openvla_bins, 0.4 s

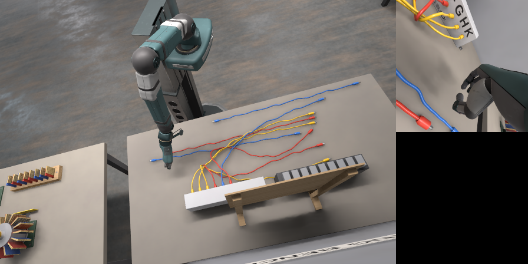R -167 164 1225, -19 46 87, 13 89 -45, 6, tips 18 32 107, 18 63 108, 6 43 74. Base. Camera 2004, -18 -42 -89

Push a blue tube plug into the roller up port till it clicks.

128 128 128 128 128 128 15 128 128 128 128 128 128 128 128 128 73 128 128
